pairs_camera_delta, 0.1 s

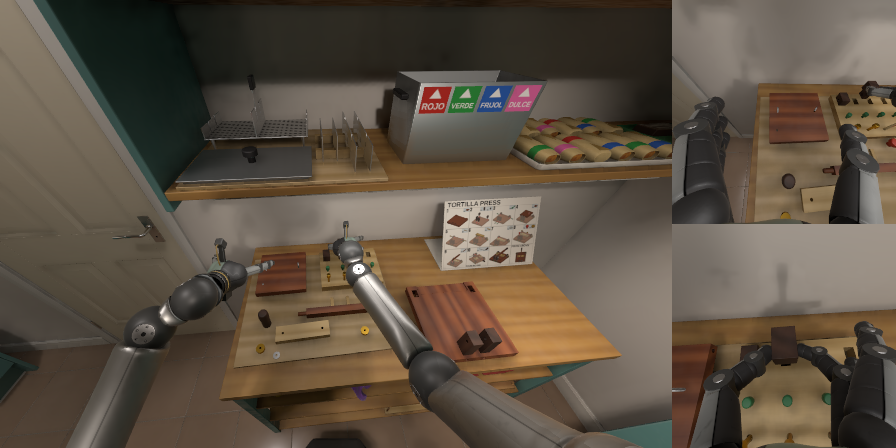R 24 84 910, -9 -2 100, 99 -7 9, 22, tips 0 -20 144, 23 84 143, 0 20 146, -23 81 144. L -270 117 659, -1 -11 99, 100 0 1, 126, tips 0 76 145, 23 -74 147, 0 -74 147, -23 -74 147. Base. Head 0 41. Camera 797, 0 -75 -66

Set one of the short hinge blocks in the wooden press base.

R: position x=+17 y=-22 z=-34 rotation rx=+0.0 ry=+0.0 rz=-0.1 grip=-15 thumb thumb_x=+0 thumb_y=+30 thumb_z=-16 index index_x=+0 index_y=-2 index_z=+1 middle middle_x=+0 middle_y=-45 middle_z=-28 ring ring_x=+0 ring_y=+0 ring_z=+0 | L: position x=+0 y=+0 z=+0 rotation rx=+0.1 ry=+0.0 rz=+0.0 | base forward=+0 left=+0 turn_left=+0.0
